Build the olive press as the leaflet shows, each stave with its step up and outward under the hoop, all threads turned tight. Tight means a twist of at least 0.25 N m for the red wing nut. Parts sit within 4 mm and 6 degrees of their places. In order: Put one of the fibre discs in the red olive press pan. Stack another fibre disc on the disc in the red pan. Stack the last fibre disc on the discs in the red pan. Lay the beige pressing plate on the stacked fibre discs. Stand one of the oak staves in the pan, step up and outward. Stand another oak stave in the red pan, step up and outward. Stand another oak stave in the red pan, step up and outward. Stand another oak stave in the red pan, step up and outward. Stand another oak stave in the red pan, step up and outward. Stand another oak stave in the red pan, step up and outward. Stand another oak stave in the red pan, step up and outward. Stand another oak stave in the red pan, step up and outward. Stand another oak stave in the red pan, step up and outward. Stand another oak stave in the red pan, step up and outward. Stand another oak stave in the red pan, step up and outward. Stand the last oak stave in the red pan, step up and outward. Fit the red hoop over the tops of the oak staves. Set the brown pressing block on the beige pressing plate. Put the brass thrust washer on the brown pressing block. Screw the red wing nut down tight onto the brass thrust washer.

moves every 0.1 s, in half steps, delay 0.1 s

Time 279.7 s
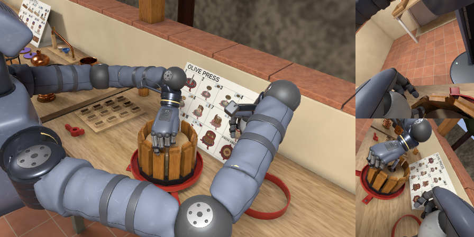C533 R550626415500600500474500597041t515507625i515583625m506544574r490540565l479539559e517605332 L497653440500600498525502597012t515474624i516438626m507455563r490457556l478458551e443627505

R517508535496520516500i500503500m500500501r500500501 L512416509498496489500t500519500i500478500m500501504r500501505l501502505e503454507
R521510542495524519500 L516416512497496485500t500513500i500484500m499502508r500501503e500452508
R521508542497524520500 L514420511497496485500m499502507r500499505l500500502e501452506
R518506531499518514500 L508440508498496491500l500499503
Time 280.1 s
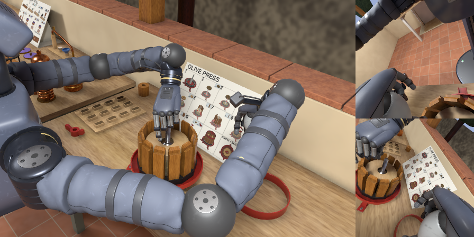C533 R553628422488599498488500599041t515508625i515585625m506544574r490540566l479539560e519604338 L500636442509600497523501597040t515491624i515416626m506457570r490459561l479461555e443618506

R510504519500512508500 L505462505499498496500m500500503l500500503
R504502507 L504482501r500500502
R501502502500502500500
Lr500501501l500500501
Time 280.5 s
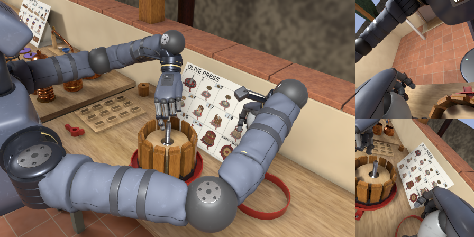C533 R555629425482598499496500600041t515508625i515585625m506544574r490540566l479539560e521604342 L501629443512599496522501598041t515492624i515415626m506457574r490459564l478461558e444612506

Lr500501501
hold
hold
L500502502
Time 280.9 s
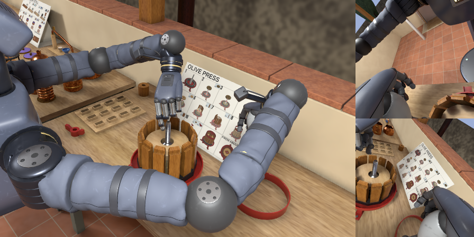C533 R555629425482598499496500600041t515508625i515585625m506544574r490540566l479539560e521604342 L501629443512599496522501598041t515492624i515415626m506457574r490460566l478461559e444612506

hold
hold
L500500500
hold
hold
